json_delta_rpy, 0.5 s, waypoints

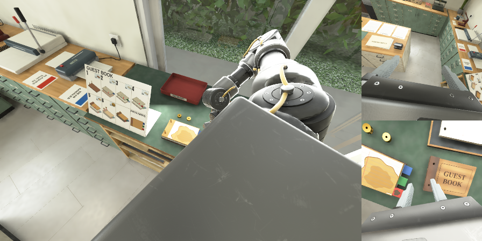R 239 -435 102, 15 -22 -96, -52 -84 11, 44. L 398 563 626, 79 26 -56, 31 -95 0, 110. Base. Head -46 56. Camera 99 -52 754, 39 -40 -83, -72 -69 0

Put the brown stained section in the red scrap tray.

{"right": {"position": {"x": 18.2, "y": 55.7, "z": -6.7}, "rotation": {"roll": 7.3, "pitch": 8.6, "yaw": 33.9}}, "left": {"position": {"x": 0.3, "y": 0.1, "z": -0.2}}, "base": {"forward": 0.2, "left": 0.0, "turn_left": 0.0}, "head": {"pan": 0.1, "tilt": 0.0}}
